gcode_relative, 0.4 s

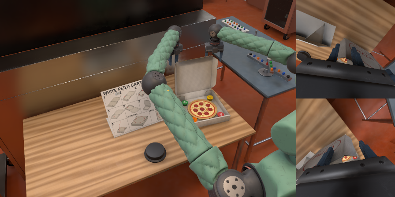R 996 -99 1091, -1 -4 -100, -29 -96 4, 80. L 1013 177 1115, -1 3 -100, 33 -94 -4, 37. Base. Camera -331 587 2023, 75 -12 -65, -22 -97 -6

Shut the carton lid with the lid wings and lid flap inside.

T1 G91 G1 X-31.4 Y11.0 Z3.0 A2.0 B-1.0 C-0.6 S80.5
T2 G91 G1 X-50.7 Y-13.1 Z-16.7 A-2.2 B-0.9 C-0.4 S80.4
